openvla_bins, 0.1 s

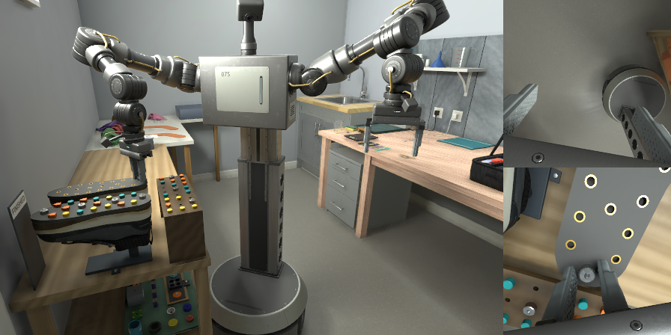R -370 29 1004, 1 94 34, -79 -20 57, 25. L 376 -49 825, 1 94 34, -95 -10 31, 110. Base. Camera 569, -1 -94 -34

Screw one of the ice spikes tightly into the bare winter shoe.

128 128 128 129 161 140 27 128 128 128 128 128 128 255 128 128 128
